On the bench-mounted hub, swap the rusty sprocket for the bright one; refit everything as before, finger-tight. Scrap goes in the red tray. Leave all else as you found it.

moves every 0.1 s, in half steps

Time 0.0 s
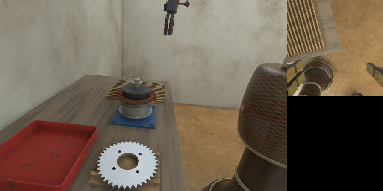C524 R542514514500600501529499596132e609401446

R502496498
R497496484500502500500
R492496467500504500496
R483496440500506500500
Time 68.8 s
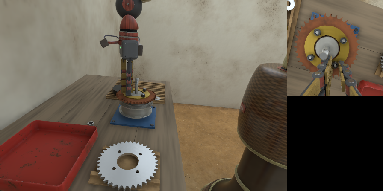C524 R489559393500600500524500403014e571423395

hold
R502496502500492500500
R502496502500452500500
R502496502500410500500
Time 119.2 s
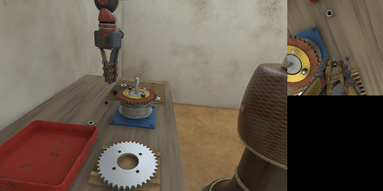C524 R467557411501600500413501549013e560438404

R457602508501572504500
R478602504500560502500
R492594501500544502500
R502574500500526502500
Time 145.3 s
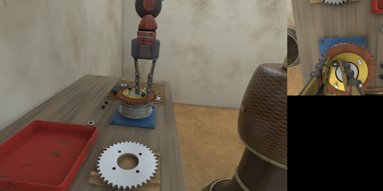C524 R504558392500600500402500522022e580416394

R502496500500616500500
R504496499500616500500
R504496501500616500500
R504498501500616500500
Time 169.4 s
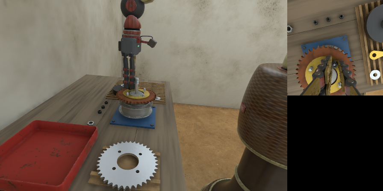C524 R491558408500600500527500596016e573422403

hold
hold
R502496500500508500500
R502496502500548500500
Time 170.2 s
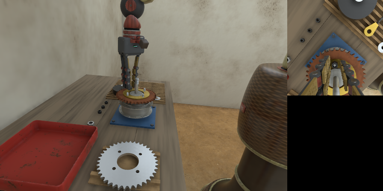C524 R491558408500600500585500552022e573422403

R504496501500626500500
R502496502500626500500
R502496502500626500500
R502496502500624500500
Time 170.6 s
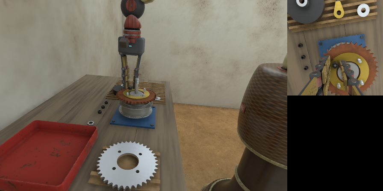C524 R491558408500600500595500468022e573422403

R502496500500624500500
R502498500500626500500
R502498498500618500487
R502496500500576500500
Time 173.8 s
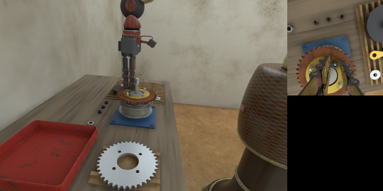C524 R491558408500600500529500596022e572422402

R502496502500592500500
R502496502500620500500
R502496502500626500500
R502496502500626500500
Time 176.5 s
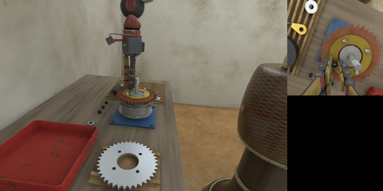C524 R491558408500600500543500410013e573422402

R504496501500376502500
R505496503500374500500
R505496503500374500500
R505496503500374500500
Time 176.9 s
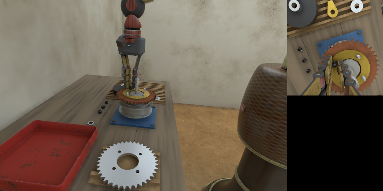C524 R491558408499600500597501476013e573422402

R503496504500376500500
R503496504500376500500
R503496504500374500500
R503496504500374500500
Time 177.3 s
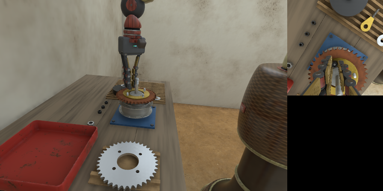C524 R491558408500600500581500559013e573422402

R503496504500374500500
R503496504500384500510
R502496502500424500509
R502496502500468500500
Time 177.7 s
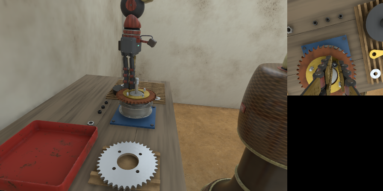C524 R491558408500600500528500596013e573422402

hold
hold
hold
R502496502500508500500
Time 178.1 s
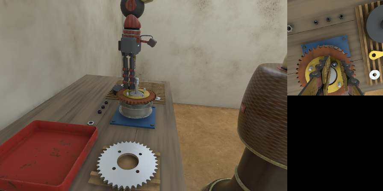C524 R491558408500600500528500596022e573422402

R502496502500548500500
R502496502500594500500
R504496501500620500500
R504496501500624500500
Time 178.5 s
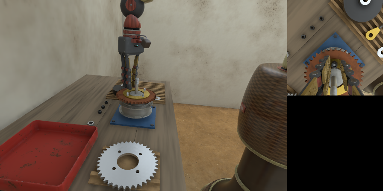C524 R491558408500600500579500561022e573422403

R502496502500626500500
R502496500500626500500
R502498500500626500500
R504496501500624500500
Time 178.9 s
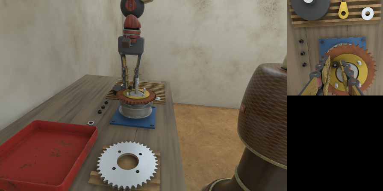C524 R491558408500600500598500478022e573422403

R502496502500624500500
R502496502500624500500
R502498500502626500500
R502496500502618500487
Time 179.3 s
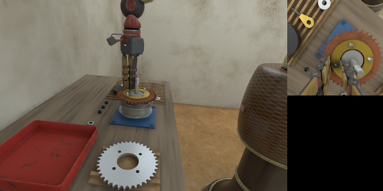C524 R491558408500600500546500411022e573422403

R502496498500576500500
R502496500500532500500
R504496501
hold
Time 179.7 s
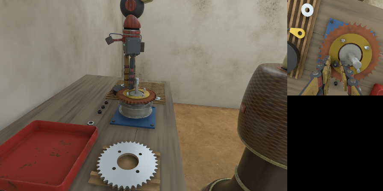C524 R491558408500600500524500403017e573422402

hold
hold
hold
R502496502500492502495
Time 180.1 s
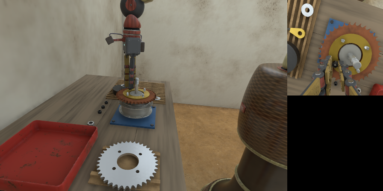C524 R491558408500600500524500403013e573422402

R502496502498452502500
R502496502498406500500
R502496502500380500500
R502496502500376500500
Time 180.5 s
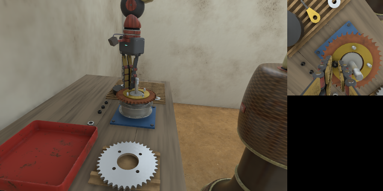C524 R491558408500600500578500437013e573422402

R502496502500376500500
R502496502500374500500
R502496502500374502500
R502496502498374500500
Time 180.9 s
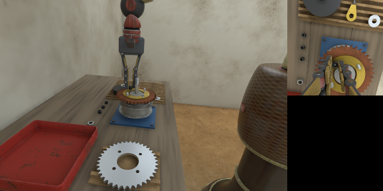C524 R491558408499600501598501519013e573422402

R502496502498376500500
R504496501500376500500
R504496501500374502500
R504496501500382500510
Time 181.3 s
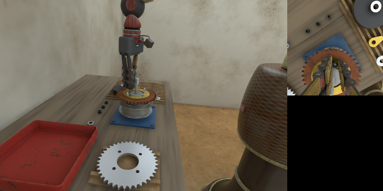C524 R491558408499600500549500587013e573422402

R504496501500424500509
R504496501500468500500
hold
hold
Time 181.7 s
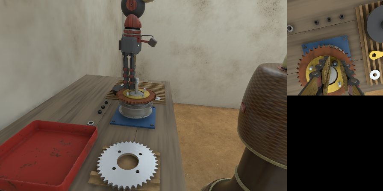C524 R491558408499600500527500596022e573422402

hold
R502498502500508500500
R502496502500548500500
R502496502500594500500
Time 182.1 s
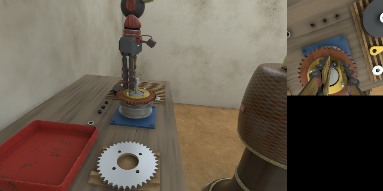C524 R491558408499600500547500588022e573422402

R502496502500620500500
R502496500500624500500
R504496499500626500500
R504496501500626500500
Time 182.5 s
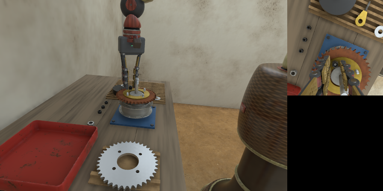C524 R491558408500600500598500521022e573422402

R504496501500626500500
R502496502500624500500
R502496502500624500500
R502496502500624500500
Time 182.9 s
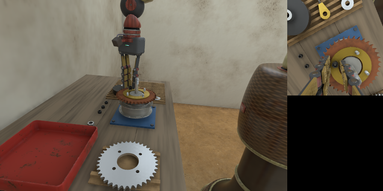C524 R491558408500600500579500439022e573422402

R502496500500626500500
R504496497500618500486
R504498499500578500500
hold
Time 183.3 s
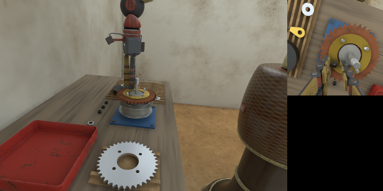C524 R491558408500600500525500403022e573422402

R502496502
hold
hold
hold
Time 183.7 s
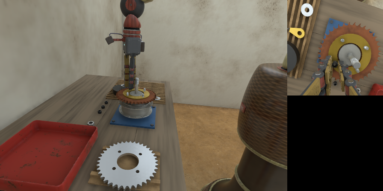C524 R491558408500600500525500403013e573422402

hold
R502496502500494502500
R504496501500458502500
R504496501500418500500
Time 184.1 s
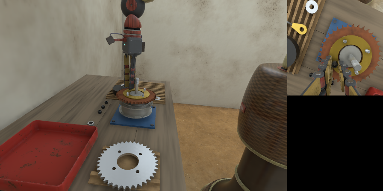C524 R491558408499600500542501409013e573422402

R504496501500394500500
R504496501500390500500
R504496501500390500500
R505496503500390500500
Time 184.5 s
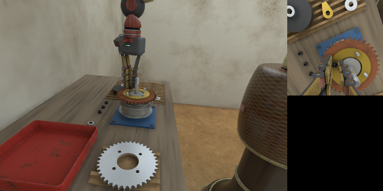C524 R491558408500600501593501463013e573422402

R505496503498390500500
R503496504498390500500
R503496504500390500500
R502496502500398500500
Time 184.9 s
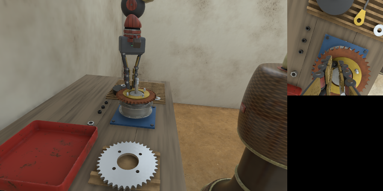C524 R491558408499600500592500538013e573422402

R502494502500434500500
R502492502500472500500
hold
hold
